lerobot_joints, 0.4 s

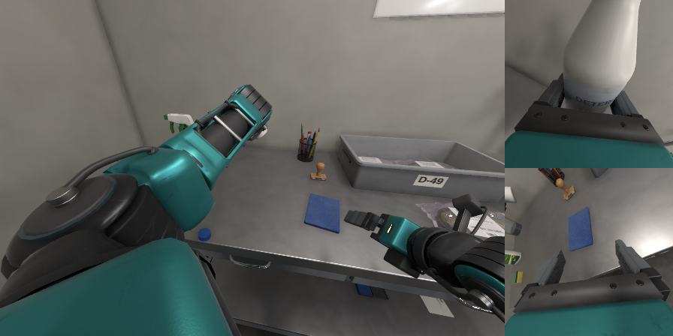R joints 60 12 -69 107 -142 64 63, 453 142 107, 46 65 -61, 51 -75 -41, 94. L joints 103 31 131 57 165 44 -90, 567 753 175, 83 54 -10, 48 -62 61, 75. Torso joints 198. Camera 91 75 416, 49 71 -51, 82 -57 0
{"right_j1.pos": 60.0, "right_j2.pos": 11.7, "right_j3.pos": -69.2, "right_j4.pos": 106.6, "right_j5.pos": -142.2, "right_j6.pos": 64.3, "right_j7.pos": 63.0, "right_grip.pos": 100, "left_j1.pos": 103.4, "left_j2.pos": 31.0, "left_j3.pos": 130.8, "left_j4.pos": 56.6, "left_j5.pos": 164.6, "left_j6.pos": 43.7, "left_j7.pos": -89.7, "left_grip.pos": 80, "t1.pos": 197.7}

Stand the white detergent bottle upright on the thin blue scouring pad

{"right_j1.pos": 60.0, "right_j2.pos": 11.7, "right_j3.pos": -69.2, "right_j4.pos": 106.7, "right_j5.pos": -142.1, "right_j6.pos": 64.3, "right_j7.pos": 63.0, "right_grip.pos": 100, "left_j1.pos": 108.9, "left_j2.pos": 23.6, "left_j3.pos": 133.4, "left_j4.pos": 73.0, "left_j5.pos": 163.9, "left_j6.pos": 56.8, "left_j7.pos": -110.2, "left_grip.pos": 70, "t1.pos": 197.7}
